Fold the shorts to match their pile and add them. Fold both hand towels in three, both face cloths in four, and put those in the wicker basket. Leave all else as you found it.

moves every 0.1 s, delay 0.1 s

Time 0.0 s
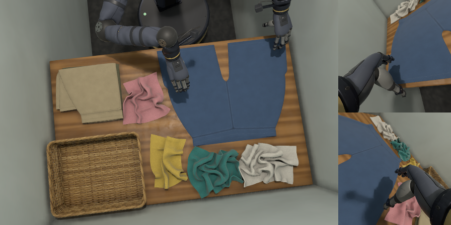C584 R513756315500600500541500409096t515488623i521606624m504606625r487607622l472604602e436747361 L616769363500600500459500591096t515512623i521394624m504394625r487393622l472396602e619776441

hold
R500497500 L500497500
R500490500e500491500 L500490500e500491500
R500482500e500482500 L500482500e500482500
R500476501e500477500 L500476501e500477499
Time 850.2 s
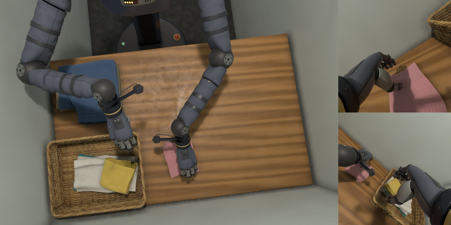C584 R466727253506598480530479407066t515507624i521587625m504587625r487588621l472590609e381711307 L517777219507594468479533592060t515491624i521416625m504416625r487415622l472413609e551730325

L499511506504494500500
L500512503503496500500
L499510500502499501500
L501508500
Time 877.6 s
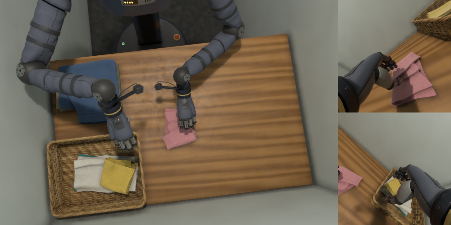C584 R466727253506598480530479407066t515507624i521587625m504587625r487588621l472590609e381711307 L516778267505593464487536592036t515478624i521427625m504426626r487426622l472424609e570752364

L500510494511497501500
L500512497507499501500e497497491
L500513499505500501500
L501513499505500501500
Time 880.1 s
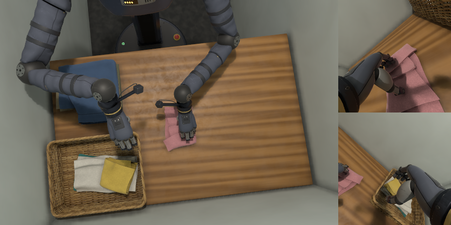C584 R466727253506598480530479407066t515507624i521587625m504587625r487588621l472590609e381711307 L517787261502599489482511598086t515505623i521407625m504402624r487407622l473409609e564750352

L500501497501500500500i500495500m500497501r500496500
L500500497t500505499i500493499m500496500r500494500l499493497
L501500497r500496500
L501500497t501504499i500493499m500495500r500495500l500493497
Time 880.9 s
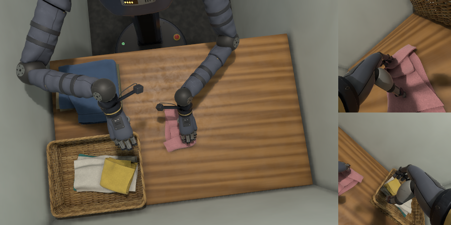C584 R466727253506598480530479407066t515507624i521587625m504587625r487588621l472590609e381711307 L517787258502600491482509598096t516514622i521393624m504393625r487396622l472398604e563749350

L501501497t500498501m500499500
L501500497m500502500
L500500498501500501500t501497501m500503500
Lt500497501
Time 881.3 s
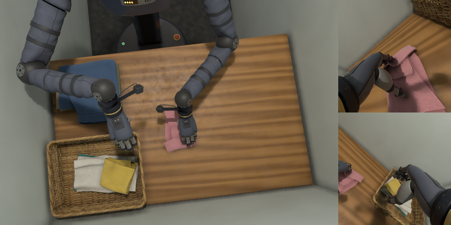C584 R466727253506598480530479407066t515507624i521587625m504587625r487588621l472590609e381711307 L518787257502600492482509598096t515515622i521394624m504391625r487390621l473398603e562749349

L500500500500500500500t500497501m500502500r500501501
hold
Lm500502500r500502501
Lr500502500
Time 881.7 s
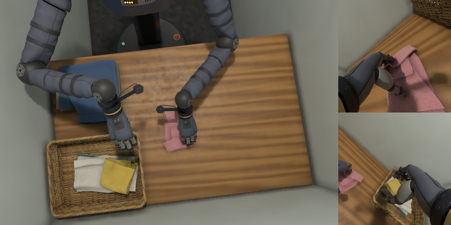C584 R466727253506598480530479407066t515507624i521587625m504587625r487588621l472590609e381711307 L518787257502600492482508598096t516512623i521394624m504393625r488391622l473398603e562749349

Lt499499500r500502500
Lr500502500
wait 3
Lt500499500
Lm500500501
hold
Lt500499500
Lt501498500m500500499
L500500500499500500500m500500499
L500499501497500499500t501497500
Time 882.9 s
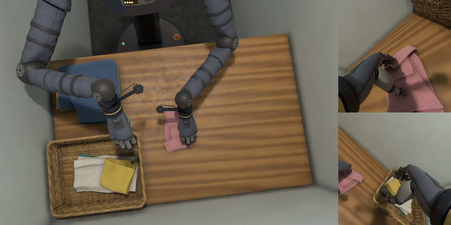C584 R466727253506598480530479407066t515507624i521587625m504587625r487588621l472590609e381711307 L518787257502600492483508598096t515511623i521394624m504394626r488394622l473397603e562749349

L500497502493500499500
L500495503490500499500
L499494504488500498500r500499500
L499495504487500497500
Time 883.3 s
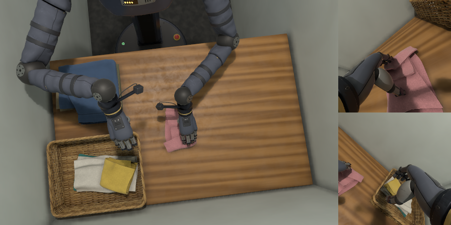C584 R466727253506598480530479407066t515507624i521587625m504587625r487588621l472590609e381711307 L518785257503598483483517597096t516508623i521394624m504394625r488394622l473397603e563750352

L499495503488500498500
L499496503491500498500e504503509
L500497502494500499500
hold
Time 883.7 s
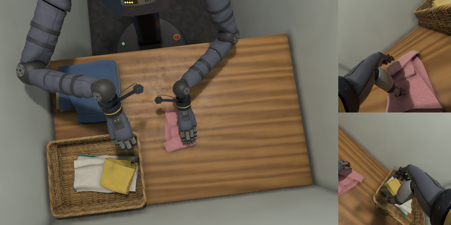C584 R466727253506598480530479407066t515507624i521587625m504587625r487588621l472590609e381711307 L517783258506594467484534593096t516508623i521394624m504394625r488393622l472397603e565752357

L500500500499500500500t500500501
Lt499503500
hold
Lt499504499
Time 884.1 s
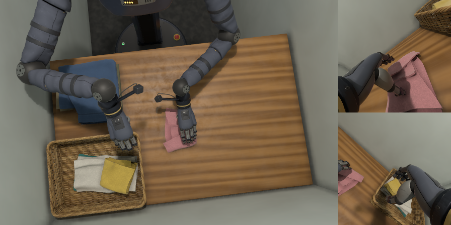C584 R466727253506598480530479407066t515507624i521587625m504587625r487588621l472590609e381711307 L517782258507593464484537592096t516509623i521394624m504394625r488393622l472397603e565753358

hold
Lt500503499
hold
Lt500501500
Lt500499500
Lt500498501
Lt501497501
Lt501496501
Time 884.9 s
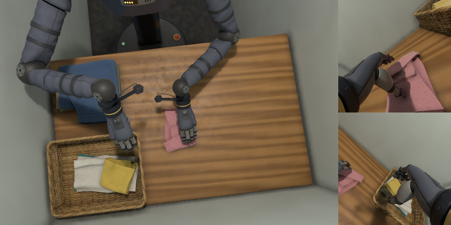C584 R466727253506598480530479407066t515507624i521587625m504587625r487588621l472590609e381711307 L517782258507593464484536592096t515512622i521394624m504394625r488393622l472397603e565753358

Lt501496501
hold
Lt500498500
Lt500499500
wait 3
